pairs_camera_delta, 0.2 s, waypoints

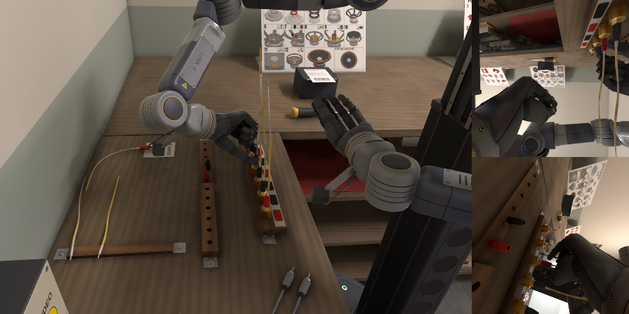R 41 -3 774, 74 63 21, 23 -54 81, 8, tips 15 30 124, 15 64 125, 7 43 74, -10 40 66, -22 39 59. L 164 -103 695, -44 -82 37, -37 -21 -91, 0, tips 15 -41 123, 22 -51 126, 4 -50 125, -12 -51 122, -27 -53 109. Base. Camera 493, 3 -83 -56

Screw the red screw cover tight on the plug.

R: position x=+0 y=+0 z=-1 rotation rx=+0.0 ry=+0.2 rz=+0.2 grip=-8 thumb thumb_x=+0 thumb_y=+6 thumb_z=+0 index index_x=+1 index_y=-7 index_z=+0 middle middle_x=+0 middle_y=+0 middle_z=+0 ring ring_x=+0 ring_y=+0 ring_z=-1 little little_x=+0 little_y=+0 little_z=+0 | L: position x=+0 y=+0 z=+0 rotation rx=+0.0 ry=+0.0 rz=+0.3 thumb thumb_x=+1 thumb_y=-3 thumb_z=+0 index index_x=-1 index_y=+3 index_z=-1 middle middle_x=+0 middle_y=+1 middle_z=+0 ring ring_x=+0 ring_y=+0 ring_z=+0 little little_x=+0 little_y=+0 little_z=+0 | base forward=+0 left=+0 turn_left=+0.0
